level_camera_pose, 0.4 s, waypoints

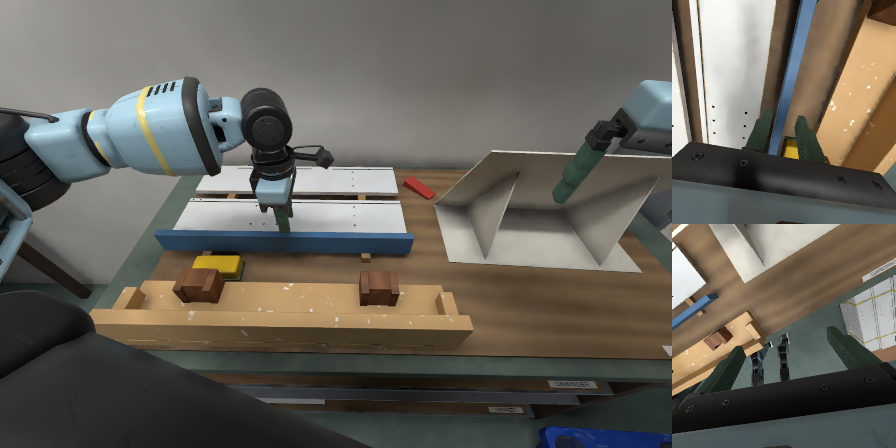R 334 213 234, 0 100 0, 95 0 -31, 110. L -101 392 377, 1 100 0, -3 0 -100, 32. Base. Head 18 47. Camera 1321, 0 73 68, 100 0 0
R583553308500600500595500469110 L475598344501600500497500400032 B500500500 E500500

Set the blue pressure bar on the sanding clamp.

R583553308500600500595500468110 L474610344
